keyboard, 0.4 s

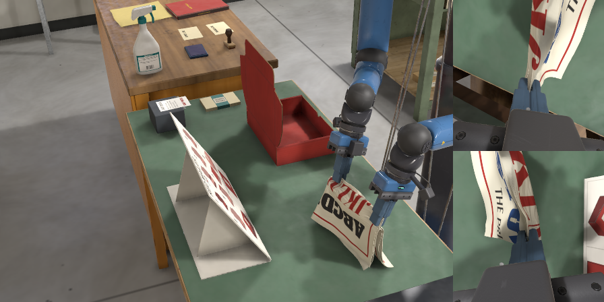R 248 942 1261, -25 92 -29, -88 -34 -34, 3. L 314 945 1088, -32 94 -13, 87 34 34, 5. Base. Camera 1094, -3 55 83, 100 6 0

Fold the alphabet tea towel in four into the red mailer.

R> a5 r96 w13 k5 q4 j13 x3 L> d7 r96 w18 k5 q4 j12
